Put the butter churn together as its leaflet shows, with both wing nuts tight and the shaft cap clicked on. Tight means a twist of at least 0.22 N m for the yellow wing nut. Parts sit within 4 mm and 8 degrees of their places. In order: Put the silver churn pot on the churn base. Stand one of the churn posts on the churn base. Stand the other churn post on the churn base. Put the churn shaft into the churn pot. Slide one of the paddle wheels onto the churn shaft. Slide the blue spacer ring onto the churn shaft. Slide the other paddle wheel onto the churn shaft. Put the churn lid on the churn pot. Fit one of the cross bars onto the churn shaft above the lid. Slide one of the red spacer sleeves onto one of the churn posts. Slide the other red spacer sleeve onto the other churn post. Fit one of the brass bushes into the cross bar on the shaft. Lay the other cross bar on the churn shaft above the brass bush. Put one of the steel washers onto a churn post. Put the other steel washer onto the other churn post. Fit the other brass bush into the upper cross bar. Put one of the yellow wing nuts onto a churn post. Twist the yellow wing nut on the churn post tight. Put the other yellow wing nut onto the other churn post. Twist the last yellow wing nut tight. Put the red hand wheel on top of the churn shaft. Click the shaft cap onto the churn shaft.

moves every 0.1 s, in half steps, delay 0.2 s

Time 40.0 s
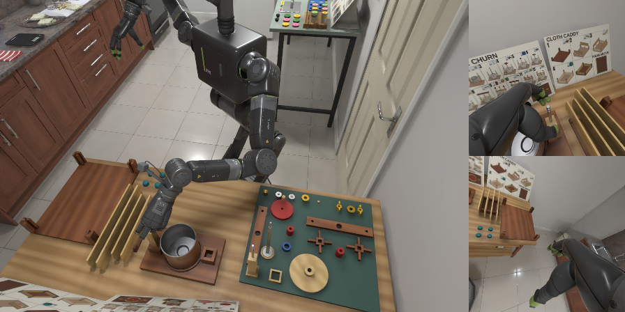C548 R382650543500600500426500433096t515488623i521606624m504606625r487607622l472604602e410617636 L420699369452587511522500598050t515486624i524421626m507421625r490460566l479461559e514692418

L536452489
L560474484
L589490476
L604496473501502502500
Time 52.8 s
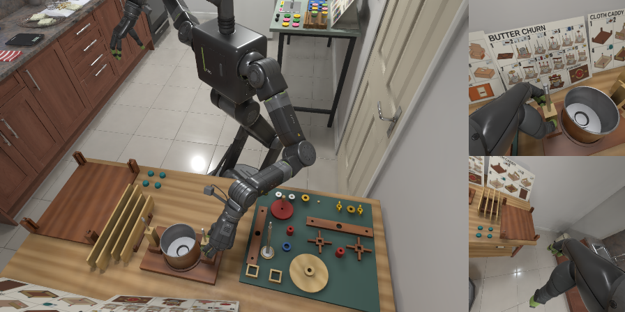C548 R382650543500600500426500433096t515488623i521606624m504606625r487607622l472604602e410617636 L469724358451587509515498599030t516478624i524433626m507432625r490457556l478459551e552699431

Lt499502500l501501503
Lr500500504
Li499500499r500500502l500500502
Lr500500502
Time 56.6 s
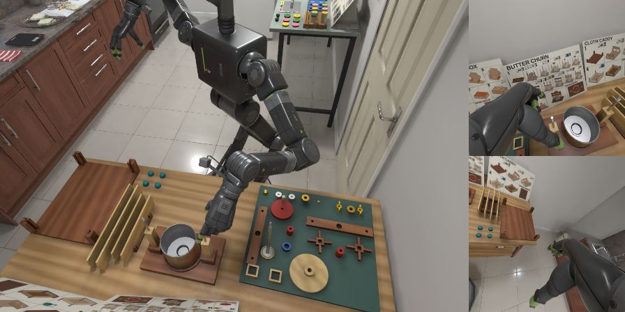C548 R382650543500600500426500433096t515488623i521606624m504606625r487607622l472604602e410617636 L471690358453588508515499599060t515506624i515406627m506456574r490459566l479460559e553685421

L599490511494506470500t500487500i500511500
L606492511494506467500t500487500i500511500
L606492511494506467500t500488500i500512500
L604492512492506469500t500490500i500512500
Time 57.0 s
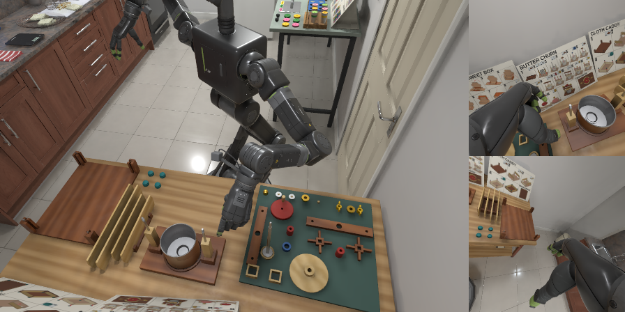C548 R382650543500600500426500433096t515488623i521606624m504606625r487607622l472604602e410617636 L492688360472596506518500598036t515488624i515419626m506456574r490459566l479460559e565679425

L603494510492506469500t500491500i500505500
L591498511495506472500t500499500i500505500
L575502508495504476500t500498500
L548512505497504482500i500504499
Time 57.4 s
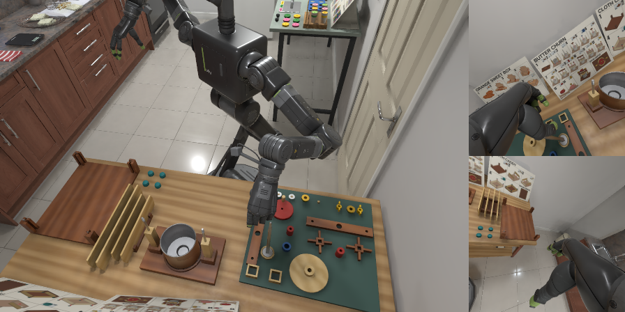C548 R382650543500600500426500433096t515488623i521606624m504606625r487607622l472604602e410617636 L511687362489599502522501598021t515478624i515428626m506456574r490459566l479460559e572680431

L528520502499502488500t500490498i501511498m500500498r500500498l500500499
L512516499t500499500i500502500m500500501r500501500l500501500
L502508499t500494499i500506499m500500499r500500499l500500499
Lt500503501i499494501m500500501r500500501l500500501
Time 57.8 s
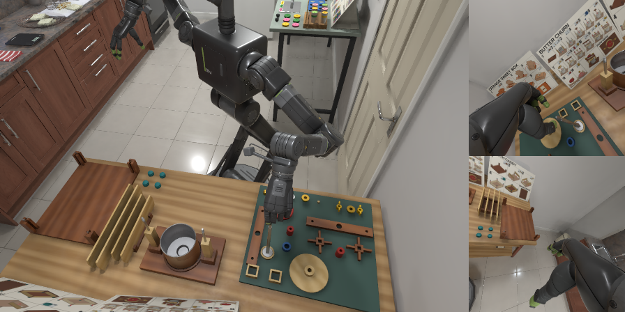C548 R382650543500600500426500433096t515488623i521606624m504606625r487607622l472604602e410617636 L520690363499600500524500597013t515474624i516436624m506456573r490459565l479460559e573682434

hold
hold
hold
hold
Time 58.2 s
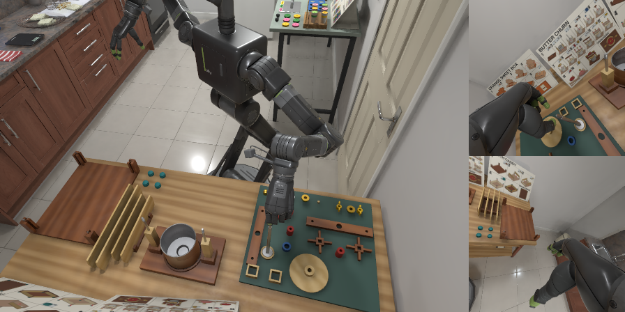C548 R382650543500600500426500433096t515488623i521606624m504606625r487607622l472604602e410617636 L521690363500600500524500597017t515475624i515431625m506456574r490459566l478461560e573683434

hold
L496498501
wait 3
L498514497
L498528497499500498500
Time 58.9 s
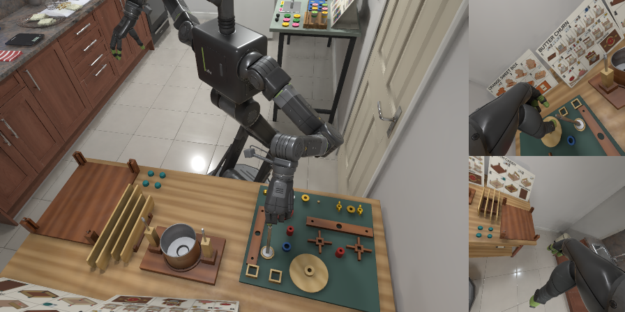C548 R382650543500600500426500433096t515488623i521606624m504606625r487607622l472604602e410617636 L520690363500600500524500597017t515475624i515431625m506456574r490459566l478461560e573683434

L497544500
L497546500
L497544500
L497536500
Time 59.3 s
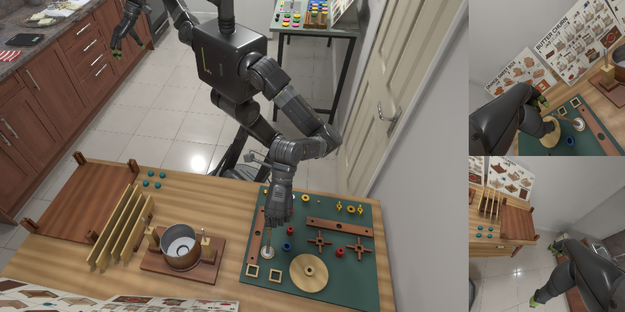C548 R382650543500600500426500433096t515488623i521606624m504606625r487607622l472604602e410617636 L520698363500600500524500597017t515475624i515431625m506456574r490459566l478461560e573686437

L497522500
hold
hold
hold
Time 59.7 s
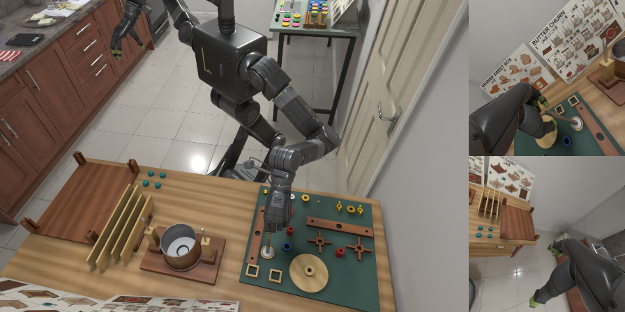C548 R382650543500600500426500433096t515488623i521606624m504606625r487607622l472604602e410617636 L520702363500600500524500597017t515475624i515431625m506456574r490459566l478461560e573689439

Lt500494500i500505500
hold
Lt500494500i500506500
Lt500495500i501506500
Lt500496500i501506500
Lt500496500i501506500
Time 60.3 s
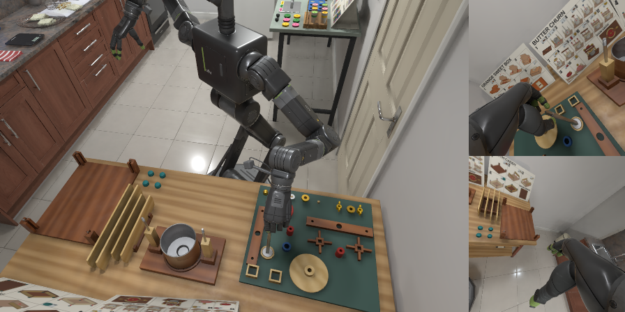C548 R382650543500600500426500433096t515488623i521606624m504606625r487607622l472604602e410617636 L520702363500600500524500597008t515469624i515436626m506456574r490459566l478461560e573689439

Lt500496500i500506500
Lt499495500i500506500
Lt500495500i501506500
Lt500499499i501503499
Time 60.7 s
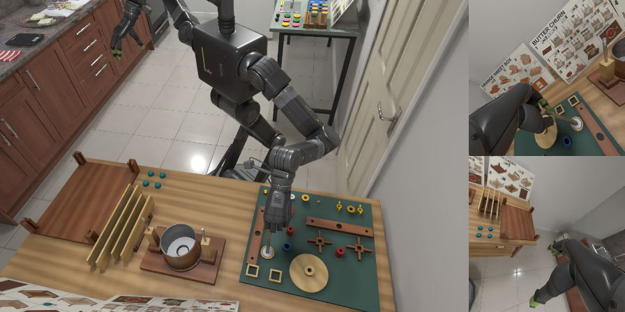C548 R382650543500600500426500433096t515488623i521606624m504606625r487607622l472604602e410617636 L520702363500600500524500597000t515464625i516444626m506456574r490459566l478461560e573689439

Lt501495498i501507497m500500499r500500499l501500499
Lt501491496i502511495m500500497r500500497l501500497
Lt501485495
Lm500500497r500500497
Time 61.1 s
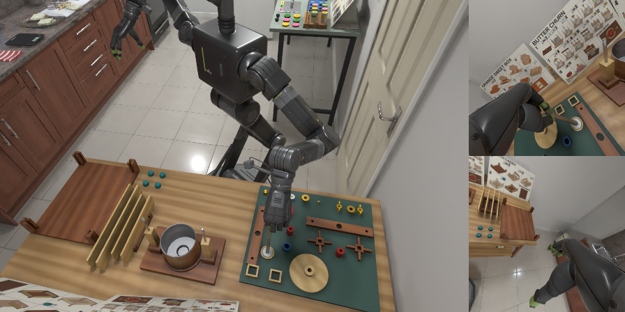C548 R382650543500600500426500433096t515488623i521606624m504606625r487607622l472604602e410617636 L520702363500600500524500597000t515465625i517447626m506456573r490459565l479461558e573689439

Lt501486496i501512496m500500497r500500497l501500498
Lm500500497l501500498
Lt502489497i502514495m500500497r500500497l500500498
Lt503488496m500500497r500500497l500500498
